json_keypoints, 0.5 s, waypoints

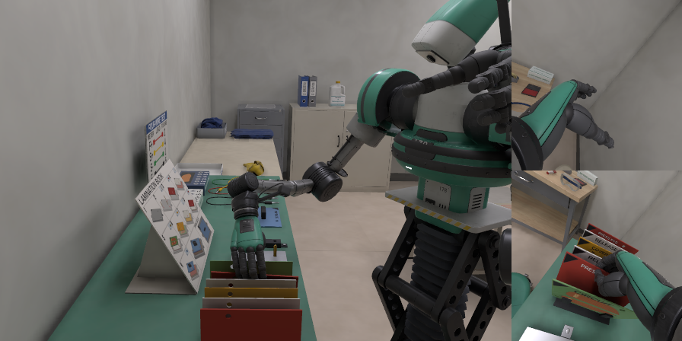R 469 -98 119, -14 15 -98, 50 86 6, 0, tips 21 65 110, 21 75 127, 4 73 126, -13 74 121, -28 80 109. L 507 376 585, 93 -21 -29, -25 -97 -8, 96, tips 15 12 123, 21 -106 124, 4 -106 125, -13 -107 122, -28 -104 102. Base. Camera 912 710 623, -45 -85 -26, -89 46 2
{"right": {"points": [486.6, -116.5, 236.0, 464.3, -106.9, 118.1, 474.3, -89.7, 119.3], "thumb": [20.7, 64.6, 110.3], "index": [21.4, 74.9, 127.0], "middle": [3.8, 72.7, 125.7], "ring": [-13.5, 73.6, 121.4], "little": [-27.5, 80.5, 109.3]}, "left": {"points": [394.7, 401.2, 619.8, 492.4, 319.7, 580.3, 521.0, 431.7, 590.1], "thumb": [15.0, 12.0, 123.1], "index": [21.1, -105.6, 124.2], "middle": [4.0, -106.2, 125.3], "ring": [-12.6, -106.9, 121.5], "little": [-28.1, -104.4, 102.2]}, "base": [0.0, 0.0, 0.000]}

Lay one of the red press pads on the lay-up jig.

{"right": {"points": [477.6, -136.0, 277.7, 464.7, -107.2, 161.5, 474.3, -90.3, 166.3], "thumb": [24.3, 80.9, 95.0], "index": [20.8, 64.0, 125.6], "middle": [4.2, 61.9, 122.5], "ring": [-13.4, 71.1, 120.8], "little": [-27.2, 80.7, 109.3]}, "base": [0.1, 0.1, 0.000]}
